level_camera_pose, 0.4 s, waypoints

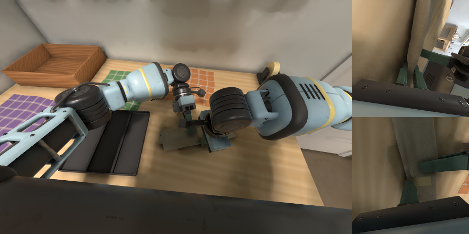R 102 405 184, -2 99 14, -20 -14 97, 0. L 53 408 225, 21 55 -81, 14 -83 -53, 15. Base. Head 5 55. Camera 431, 0 82 57, 100 0 0
R525601296498599514480486597000 L513602306521555419514417447015 B500500500 E500500

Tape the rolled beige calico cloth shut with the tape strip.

L513602306521555419514417447011
